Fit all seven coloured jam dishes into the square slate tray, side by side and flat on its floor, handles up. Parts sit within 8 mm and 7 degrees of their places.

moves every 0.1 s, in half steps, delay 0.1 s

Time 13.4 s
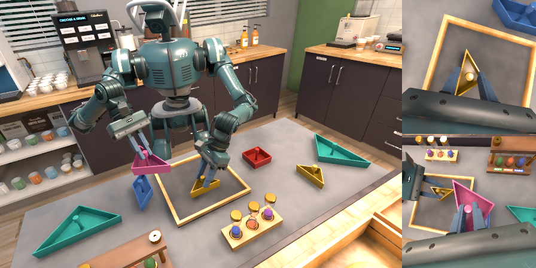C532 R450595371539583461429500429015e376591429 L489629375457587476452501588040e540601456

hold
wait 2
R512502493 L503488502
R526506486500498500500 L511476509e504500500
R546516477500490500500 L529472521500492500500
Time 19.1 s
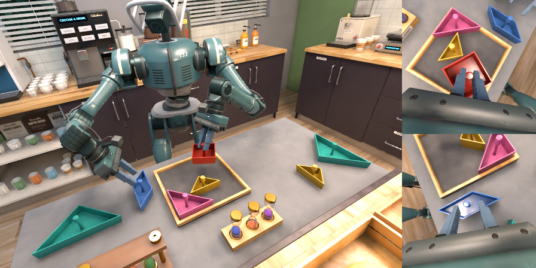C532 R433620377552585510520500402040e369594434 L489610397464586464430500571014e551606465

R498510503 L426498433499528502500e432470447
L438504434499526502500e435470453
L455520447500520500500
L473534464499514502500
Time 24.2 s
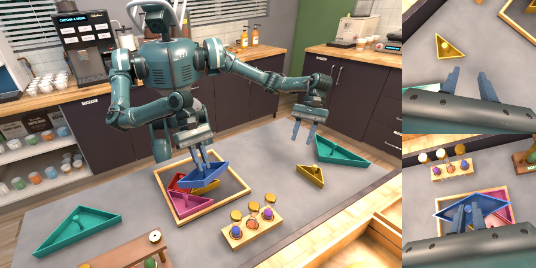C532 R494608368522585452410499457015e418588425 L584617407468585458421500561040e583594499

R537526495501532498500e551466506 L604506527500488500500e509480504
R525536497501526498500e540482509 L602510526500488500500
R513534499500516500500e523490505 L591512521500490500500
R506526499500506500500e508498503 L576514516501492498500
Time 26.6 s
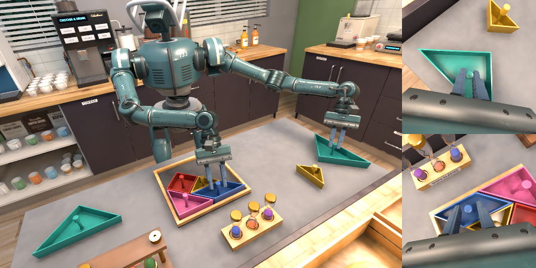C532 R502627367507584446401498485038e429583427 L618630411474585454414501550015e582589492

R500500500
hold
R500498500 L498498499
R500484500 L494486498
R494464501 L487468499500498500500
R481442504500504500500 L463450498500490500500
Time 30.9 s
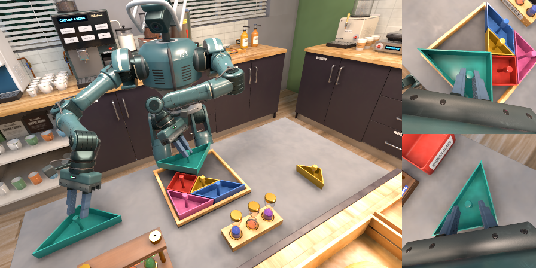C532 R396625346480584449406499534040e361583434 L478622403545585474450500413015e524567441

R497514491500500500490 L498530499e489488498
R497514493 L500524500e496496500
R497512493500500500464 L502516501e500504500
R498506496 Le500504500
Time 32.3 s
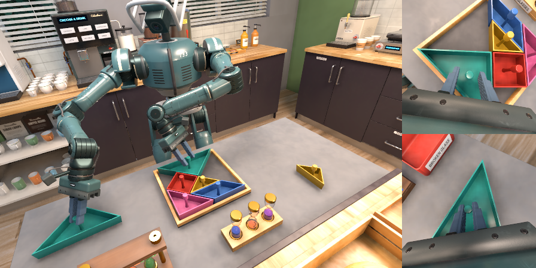C532 R396629344480584449406499535015e363584433 L478628403545585475451500413040e523566440

R520446517499492502500 L543474478498508499500
R536438533499484502500 L568478465500516500500
R553446546500474500500 L585486460500522500500
R567460555501468498500 L593492460500526500500
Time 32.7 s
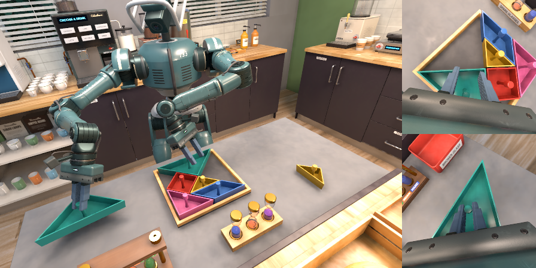C532 R401617349485583447403499526015e360581434 L489623397543585470443500418040e531562442

R575474558500464500500 L596494462500530500500
R579482558500464500500 L597496468498530499500
R582488558500464500500 L597498472498528499500
R586490555501464498500 L597496475500528500500
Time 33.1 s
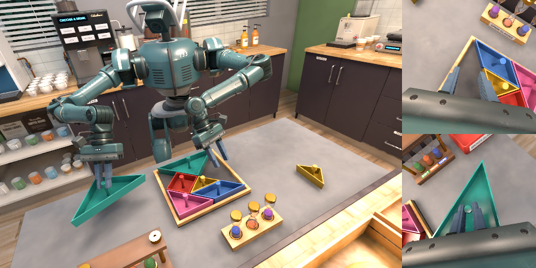C532 R418612361499583445400499499015e358580435 L511622389536585461427499432040e551559449

R588492552501462498500 L600496479500530500500e577486557
R588492548500462500500 L601498484498530499500
R589492546500464500500 L600498486498528499500
R589494546500464500500 L599498490500528500500
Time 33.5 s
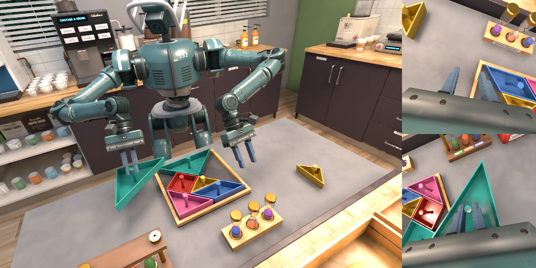C532 R438610372515583447404499471015e362582433 L533621385526584453413499450040e568557461

R590496544500464500500 L601498494500530500500
R591494540500464500500e545496479 L599496497500530500500e542498563
R593494536500464500500 L599498502499530497500
R593496534500464500500 L598498506499530497500
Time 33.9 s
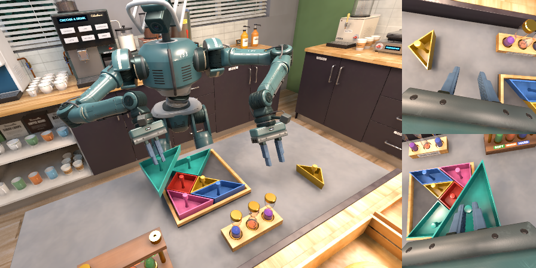C532 R458609382529584454416498445015e371582428 L555620384515584448404499471040e580557476

R594496532501464498500 L599500512500528500500
R595496530501464498500 L597498513500528500500
R594496528500464500500 L584502514500526500500
R595496523500466500500 L571504512498520499500
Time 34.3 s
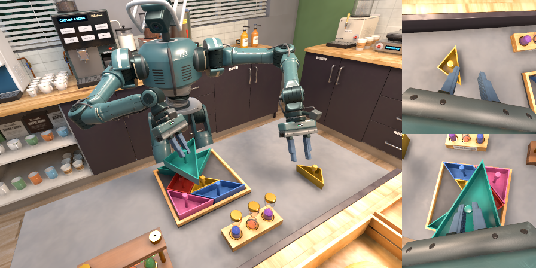C532 R480609389540584464435499424015e384582424 L577620386504584445400499492040e586559488

R595502519498466499500 L548508507499512497500
R590510515498466499500 L526510500
R572522511501472498500 L509508497500502500500
R551532506501478498500
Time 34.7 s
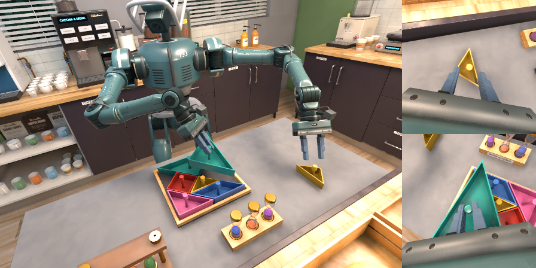C532 R500611393548585476457499410015e400582421 L586622387501583445400500499040e588561491

R528534501498488499500
R509526501498496499500
R502514501500498500500
hold
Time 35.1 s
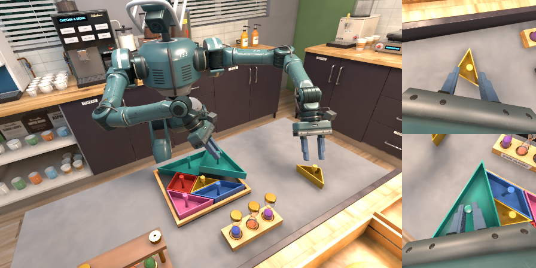C532 R505617393550584480465499406015e406585422 L586622387500583444400500500040e587561491

hold
hold
R497504498500502500500 L499508494
R496512495501502498500 L498518489
R496522495 L500522486
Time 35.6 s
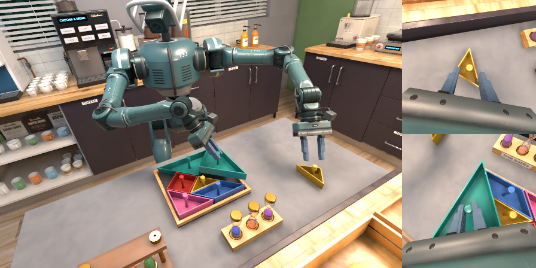C532 R505618393550584480465499406015e406585422 L586623386500583445400500500040e587561490

R495528497 L500520486
R497532498 L499518490
R498530499 L501514491500500500490
R499524502 L501512491
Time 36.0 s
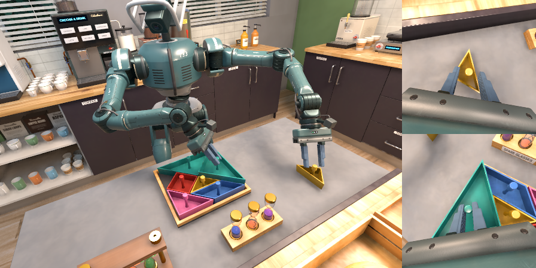C532 R505624392550584480465499406015e405588423 L586628384500583445400500500040e586563487

R499516502 L498512492500500500460
L500508496
R500502500500502500525
R500502500
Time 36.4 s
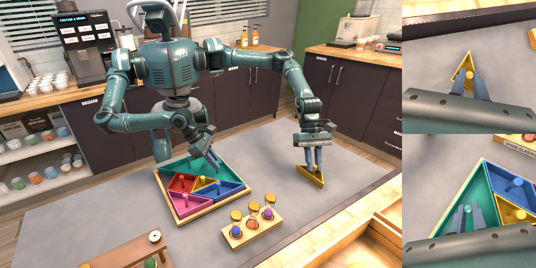C532 R505628392550584480465499406015e405590424 L586630382500583445400500500015e585564485

hold
hold
hold
hold
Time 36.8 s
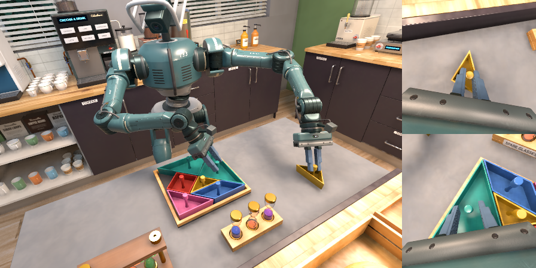C532 R505628392550584480464499407040e405590424 L586630382500583445400500500014e585565485

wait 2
R498486499 L496484500e501484498
R495468497 L486466500e502478501
R479454491500504500500 L461448501
R460448484502510501500 L437440502
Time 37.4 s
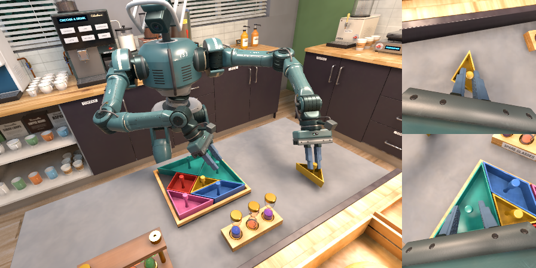C532 R504624392550584480464499407040e404588424 L584626382500583445400500500014e585562485

R438454474502518501500 L418442502
R420466465500526500530 L409450501
R409478460500530500500 L403460502
R406482458502530501500 L401468503
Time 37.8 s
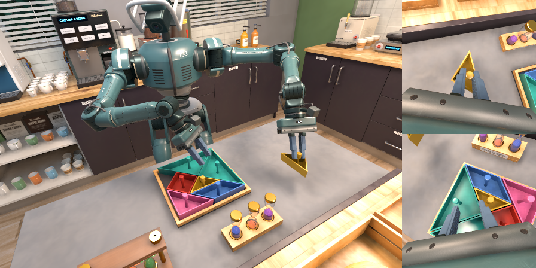C532 R491615387547584474451500413045e394584423 L568614382500583445400500500014e585557485

R406484458501530503500 L398472503e482478469
R407484459501530503500 L398478503e476474463
R406484458500530500500 L398484503
R404486457500530500500 L395486504
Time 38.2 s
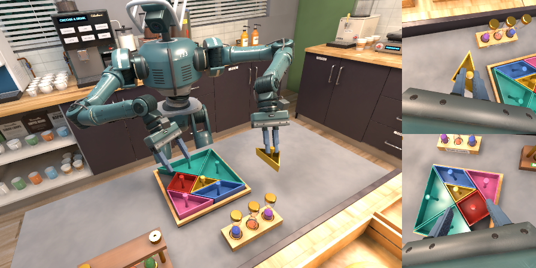C532 R470611377539585464432500426070e380582425 L545608383500583445400500500014e581552479

R405486460501530503500 L395490504
R406484461501532503500 L396492502
R406484458500532500500 L396496502e451486447
R403486459500530500500 L394498503e443486444
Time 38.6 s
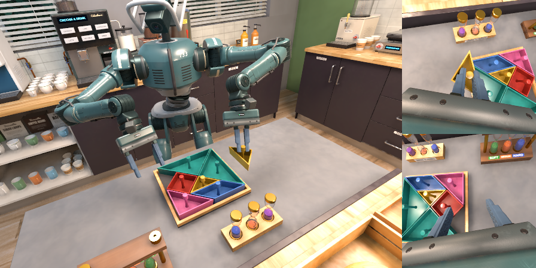C532 R448607368529585456417499445070e369580429 L522606384500584445400500500014e573549468

R405486460501530503500 L395500504e439490446
R408484462501530503500 L395500504
R417488466502526501500 L395502504
R430492472500520500500 L395504504
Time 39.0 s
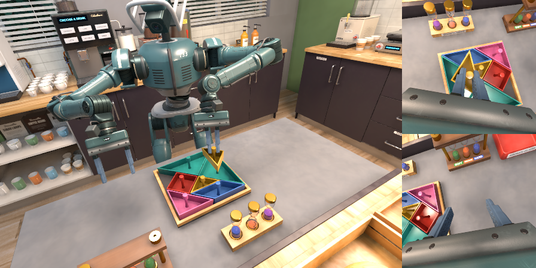C532 R427603360517585450406499466070e360577432 L498605385500584445400500500014e560547456

R453496481 L395506504
R472498489500504500500 L398506503e415498462
L398514503
L402524504
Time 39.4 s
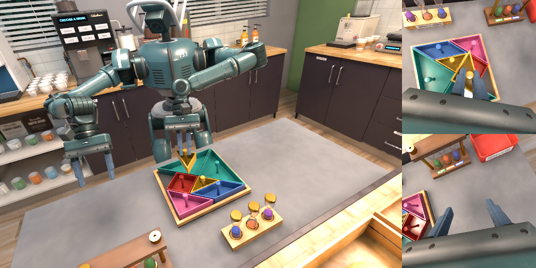C532 R416602355513585449403500475070e357576435 L475607386500584446400500500014e542547446

R500500500 L421536504499498502500
L446542503
L471538500
L490526501500502500500
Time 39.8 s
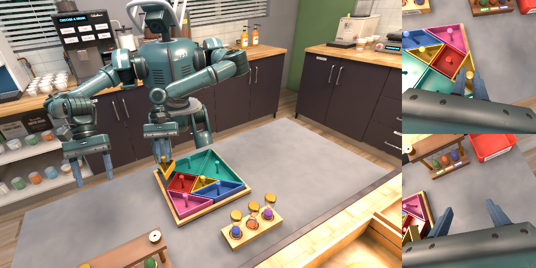C532 R415602355513585449403500475070e357576435 L457614386500584445400500499014e526552441

L500514500
hold
hold
hold
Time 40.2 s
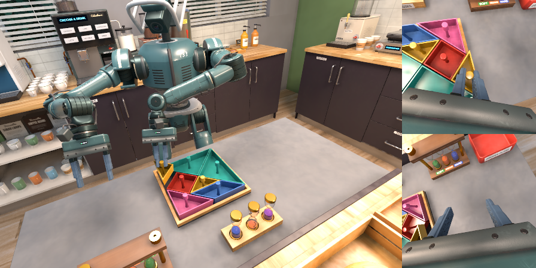C532 R415602355513585449403500475070e357576435 L456618386500584445400500499014e525554441

L501504503
L501512503
L503522502500498500500
L503528502
L503532502500500500500
